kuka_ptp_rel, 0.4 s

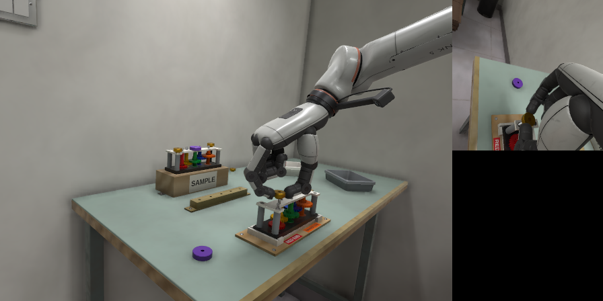R joints -27 -3 112 20 72 -105, 401 327 892, 0 1 -100, -9 100 1, 8, tips 24 46 154, 25 87 156, 9 63 91, -14 59 82, -30 58 74. Torso joints 302. Base. Camera -83 515 1065, 97 -16 -17, -15 -99 7

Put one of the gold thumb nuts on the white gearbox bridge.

PTP_REL {A1 0.13, A2 -0.24, A3 0.90, A4 0.42, A5 -0.52, A6 -0.42}
GRIP(0.0)
